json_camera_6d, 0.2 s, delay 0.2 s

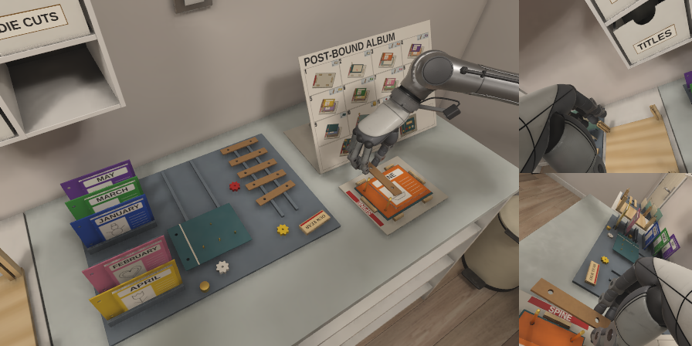R 252 -20 816, 1 69 72, -90 31 -29, 16, tips 16 33 135, 25 65 136, 6 66 135, -12 59 132. L -395 113 312, 0 68 74, 81 44 -40, 104, tips 9 10 133, 25 -112 135, 7 -113 135, -11 -113 131. Base. Camera 1473, 0 -67 -74
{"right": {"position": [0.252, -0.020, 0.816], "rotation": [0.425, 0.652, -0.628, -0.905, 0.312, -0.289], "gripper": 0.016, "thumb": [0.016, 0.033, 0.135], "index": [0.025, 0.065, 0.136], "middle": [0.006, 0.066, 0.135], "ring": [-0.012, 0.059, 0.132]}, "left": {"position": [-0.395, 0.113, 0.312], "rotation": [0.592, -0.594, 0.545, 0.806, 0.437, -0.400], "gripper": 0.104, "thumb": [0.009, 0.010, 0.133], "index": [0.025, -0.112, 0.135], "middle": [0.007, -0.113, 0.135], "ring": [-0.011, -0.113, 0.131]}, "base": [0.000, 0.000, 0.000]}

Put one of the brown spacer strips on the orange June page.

{"right": {"position": [0.258, -0.017, 0.820], "rotation": [0.494, 0.641, -0.588, -0.869, 0.352, -0.347], "gripper": 0.001, "thumb": [0.016, 0.041, 0.133], "index": [0.024, 0.060, 0.134], "middle": [0.006, 0.064, 0.134], "ring": [-0.012, 0.059, 0.132]}, "left": {"position": [-0.395, 0.113, 0.312], "rotation": [0.592, -0.594, 0.544, 0.806, 0.437, -0.399], "gripper": 0.104, "thumb": [0.009, 0.010, 0.133], "index": [0.025, -0.112, 0.135], "middle": [0.007, -0.113, 0.135], "ring": [-0.011, -0.113, 0.131]}, "base": [0.000, 0.000, 0.000]}
